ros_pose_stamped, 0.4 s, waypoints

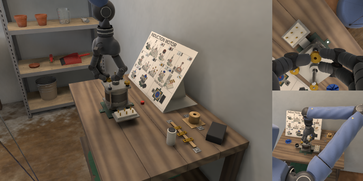R 625 -94 172, 0 0 -100, -76 65 0, 14, tips 0 -25 159, 15 12 161, -15 12 160. Base. Camera 481 -882 542, 28 84 -47, 95 -31 0
pose: {position: {x: 0.6246, y: -0.0942, z: 0.1716}, orientation: {x: 0.417, y: -0.909, z: 0.001, w: 0.002}}
gripper: {position: 0.0141}
thumb: {thumb_x: 0.0000, thumb_y: -0.0245, thumb_z: 0.1594}
index: {index_x: 0.0152, index_y: 0.0125, index_z: 0.1605}
middle: {middle_x: -0.0152, middle_y: 0.0118, middle_z: 0.1602}
base: {forward: 0.0000, left: 0.0000, turn_left: 0.000}

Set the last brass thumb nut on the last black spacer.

pose: {position: {x: 0.6245, y: -0.0942, z: 0.1704}, orientation: {x: 0.416, y: -0.907, z: 0.017, w: -0.058}}
gripper: {position: 0.0004}
thumb: {thumb_x: 0.0000, thumb_y: -0.0183, thumb_z: 0.1567}
index: {index_x: 0.0152, index_y: 0.0081, index_z: 0.1578}
middle: {middle_x: -0.0152, middle_y: 0.0063, middle_z: 0.1570}
base: {forward: 0.0001, left: 0.0001, turn_left: 0.000}
